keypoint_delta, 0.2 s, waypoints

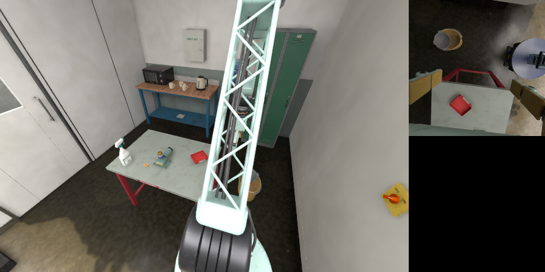R 207 677 758, 0 100 0, -36 0 -93, 176. Camera 981, 0 62 79, 100 0 0

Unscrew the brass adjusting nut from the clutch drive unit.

hold
